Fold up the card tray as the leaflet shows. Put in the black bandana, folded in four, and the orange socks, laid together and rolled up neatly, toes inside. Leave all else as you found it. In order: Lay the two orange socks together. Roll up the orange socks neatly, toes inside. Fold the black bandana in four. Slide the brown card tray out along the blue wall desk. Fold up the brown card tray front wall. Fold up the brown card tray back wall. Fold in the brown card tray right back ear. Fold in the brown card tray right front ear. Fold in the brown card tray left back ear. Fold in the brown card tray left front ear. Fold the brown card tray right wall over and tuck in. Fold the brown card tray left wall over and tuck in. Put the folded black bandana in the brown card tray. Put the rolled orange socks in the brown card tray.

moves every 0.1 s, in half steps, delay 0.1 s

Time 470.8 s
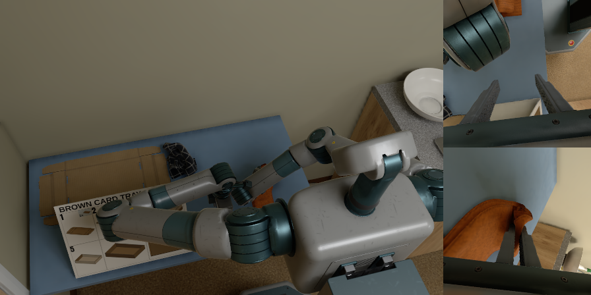C554 R562878492548555568532417545010e595791466 L510854431500600499525499403074e436784390

R504494501
hold
hold
R503498499
hold
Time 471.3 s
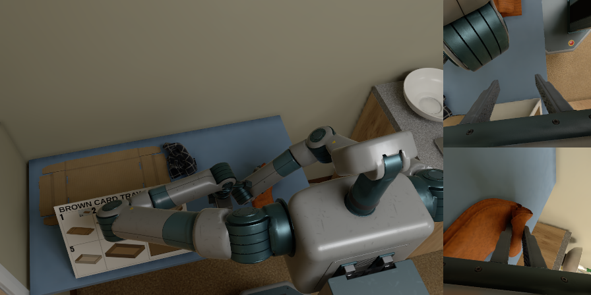C554 R562877492548555568532417545020e596790466 L510854431500600499525499403074e436784390

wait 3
R499496496
R497494491
R490490484
R488486479
R485482476497500501497
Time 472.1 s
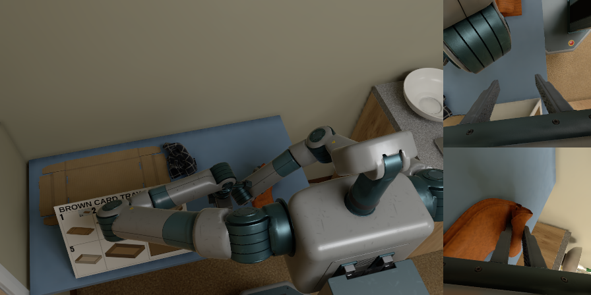C554 R561877491548555568532417545021e595790466 L510854431500600499525499403074e436784390

R487480477497500501509
R487480477497500503500
R487480477
R489482482497500501500
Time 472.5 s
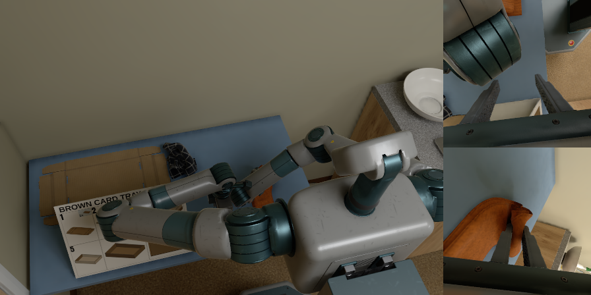C554 R558874487548557567533418546020e594789466 L510854431500600499525499403074e436784390

R494486487497500501500
R497490491
hold
hold
